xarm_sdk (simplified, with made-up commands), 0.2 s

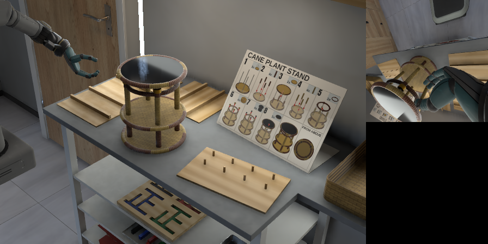R 488 -29 268, 53 -85 0, 0 -1 -100, 35, tips 13 15 104, 18 63 105, 3 63 105. Base. Camera -432 -1271 1005, 63 57 -53, 67 -74 1
arm.set_servo_cartesian([488.3, -28.7, 267.9, -89.7, -0.4, -147.7])
arm.set_gripper_position(374)
arm.move_thumb(12.6, 15.2, 104.1)
arm.move_index(17.7, 63.4, 105.1)
arm.move_middle(3.0, 63.3, 104.8)
base.move(0.0, 0.0, 0.0)

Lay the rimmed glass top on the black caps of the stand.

arm.set_servo_cartesian([480.1, -16.4, 267.9, -89.8, -0.4, -147.9])
arm.move_thumb(12.5, 15.4, 104.1)
arm.move_index(17.7, 63.3, 105.1)
arm.move_middle(3.0, 63.3, 104.7)
base.move(0.1, 0.1, 0.0)
